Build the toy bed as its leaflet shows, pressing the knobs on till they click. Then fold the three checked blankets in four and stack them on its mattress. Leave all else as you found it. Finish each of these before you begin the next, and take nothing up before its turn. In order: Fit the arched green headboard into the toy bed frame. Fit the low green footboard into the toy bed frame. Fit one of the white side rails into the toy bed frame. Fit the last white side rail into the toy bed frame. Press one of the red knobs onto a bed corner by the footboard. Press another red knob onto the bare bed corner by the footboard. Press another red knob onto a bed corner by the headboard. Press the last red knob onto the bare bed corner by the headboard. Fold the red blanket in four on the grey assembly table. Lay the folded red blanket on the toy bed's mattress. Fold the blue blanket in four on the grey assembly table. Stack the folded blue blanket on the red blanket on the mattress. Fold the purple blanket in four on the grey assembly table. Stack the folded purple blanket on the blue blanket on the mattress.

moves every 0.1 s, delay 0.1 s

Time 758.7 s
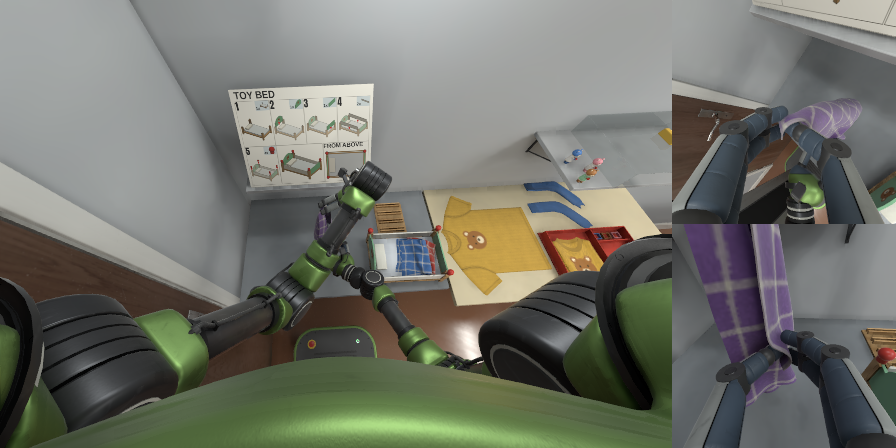C562 R497713345474531591596500528000t500495646i512505647m488505647e562651233 L490662351427568503559561553000t500505646i512496647m488495646e470642276

hold
hold
hold
hold
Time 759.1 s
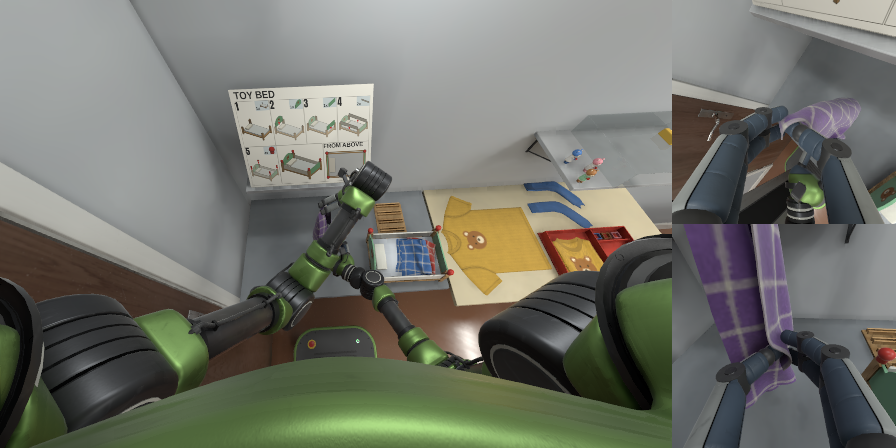C562 R497713345474531591596500528000t500495646i512505647m488505647e562651233 L490662351427568503559561553000t500505646i512496647m488495646e470642276

hold
hold
hold
hold
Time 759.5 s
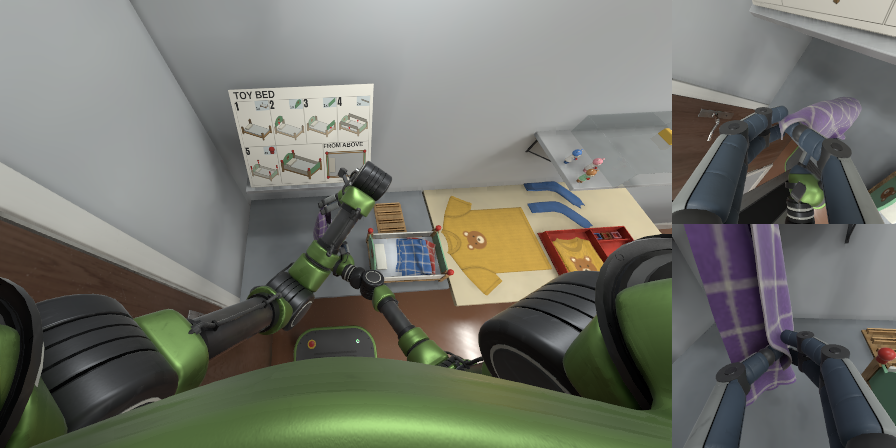C562 R497713345474531591596500528000t500495646i512505647m488505647e562651233 L490662351427568503559561553000t500505646i512496647m488495646e470642276

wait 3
R500499499 L498499498500502501500
R500499498499500499500 L497499498500504501500
R500499498498499499500 L496499497499507502500
R500499498498498499500 L494499497499510502500
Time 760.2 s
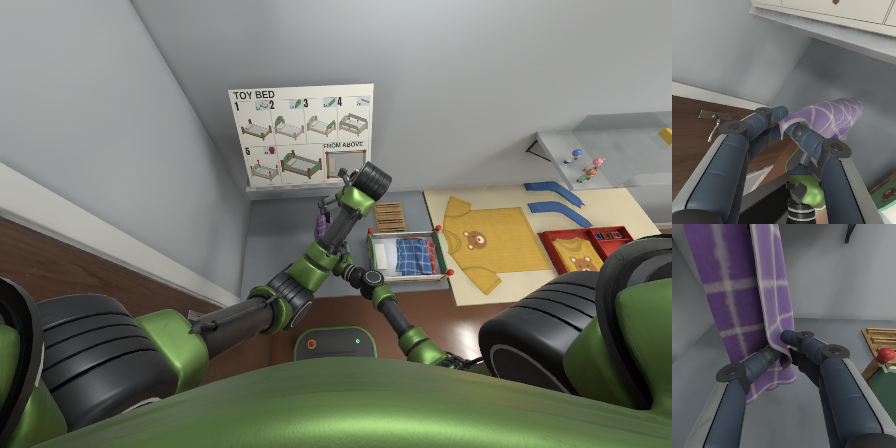C562 R497713345474531591596500528000t500495646i512505647m488505647e562651232 L490662351427568504560561552000t500505646i512496647m488495646e470643275

R500498498497498499500 L493499496498513502500
R501498498497497499500 L492500496498515502500
R501497497497497499500 L491500495498516503500
R502497497496497499500 L491500495498517503500
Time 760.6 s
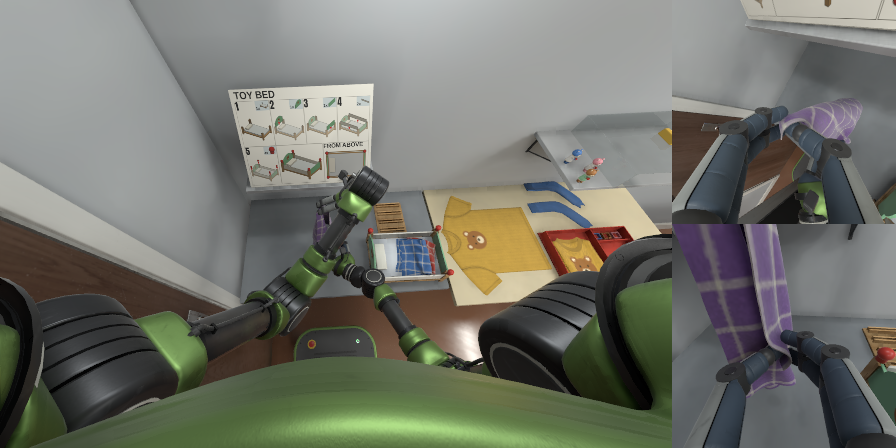C562 R497712345472534590595499530000t500495646i512505647m488505647e562651232 L488662350426566512564563543000t500505646i512496647m488495646e468644272

R501496497496497498500 L490500494498517503500
R502497497496497498500 L490500494498517503500
R502497497497497498500 L489500494498516503500i500515493
R502496496497497499500 L489500494498516503500
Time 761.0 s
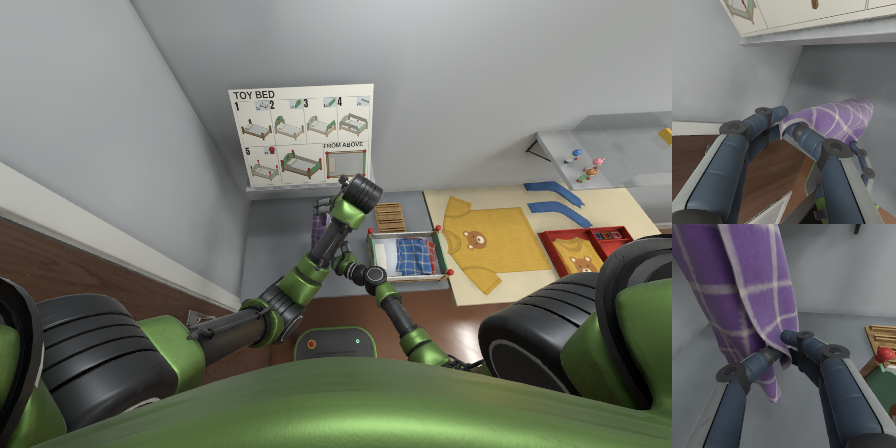C562 R498712344470538587594499533000t500495646i512505647m488505647e562651231 L485662349427565524569566530000t500504646i512496647m488495646e465647268

R502496496497497499500 L489500493498516503500
R503495496496497499500 L489500493498517503500
R503495496496497499500 L489500493498517503500
R503495496496497498500 L489500493498517503500
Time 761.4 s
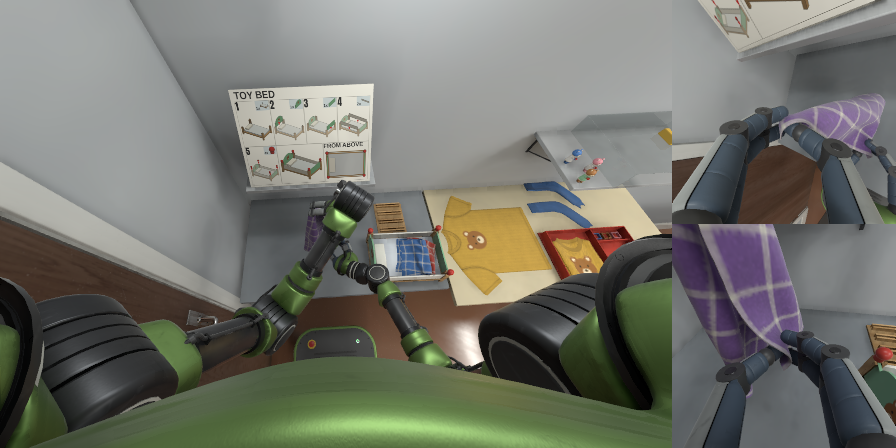C562 R498711343467541585593499536000t500495646i512505647m488505647e562651229 L482662348430563535571569516000t500504646i512496647m488495646e460649263

R502495496496497498500 L488500493498516504500
R503495497496497498500 L488501492497516504500
R502495497497496497500 L488500493498516504500
R503494496497494494500 L487500492498516504500
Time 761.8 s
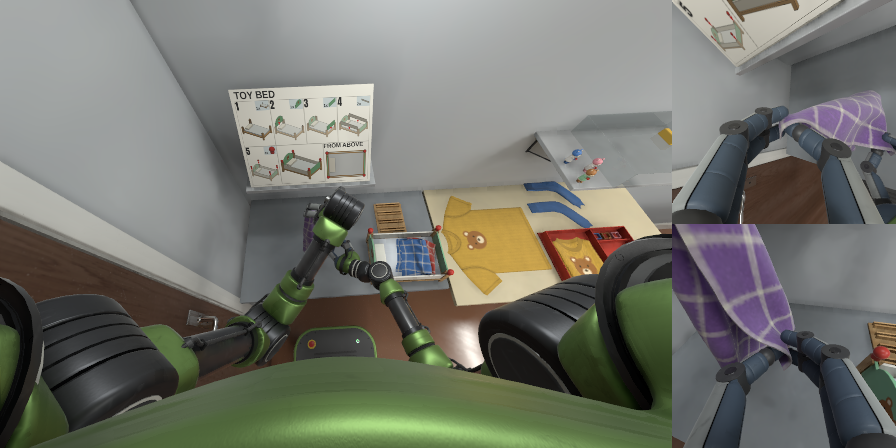C562 R499710342465546582592499539000t500495646i512505647m488505647e561651228 L479662347435562545570572502000t500504646i512496647m488495646e456651258

R504493496497493492500 L487501492499516503500
R504492496497492490500 L486501492499517504500
R505492495497492489500 L486502491500517504500
R505491495498492488500 L485501491500517504500
